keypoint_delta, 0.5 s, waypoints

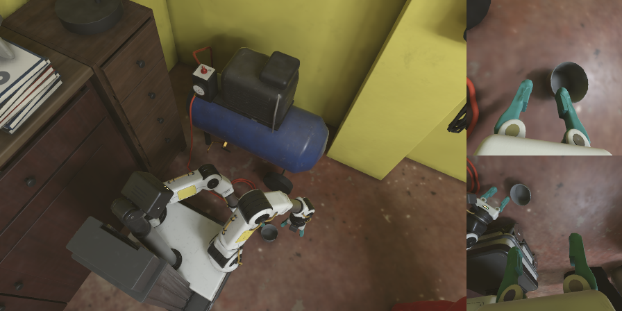R 259 1351 371, -9 99 -15, 88 0 -48, 72. L 150 1622 492, 63 78 1, 11 -8 -99, 36. Camera 1722, 0 88 48, 100 0 0

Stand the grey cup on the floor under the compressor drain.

R500500500 L531544483500501504498500503
